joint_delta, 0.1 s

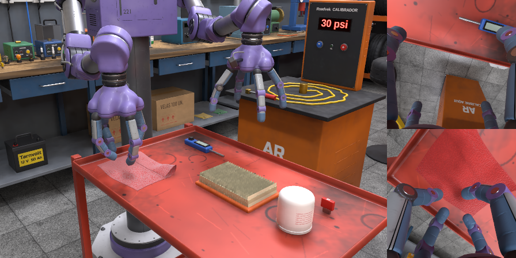R joints 41 10 68 63 -141 41, 690 -358 895, -1 0 -100, 99 17 0, 62, tips 0 -35 179, 38 0 179, 0 47 183, -20 0 179. L joints 58 -19 47 40 -134 131, 736 39 970, 0 0 -100, -38 -92 0, 195, tips 0 110 179, 110 0 179, 0 -110 179, -110 0 179. Camera 1544 -686 1287, -79 51 -35, 55 84 0

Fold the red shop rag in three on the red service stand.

R521496453457549439494t500500500i499500500m500494497r500500500 L501500498500501499500
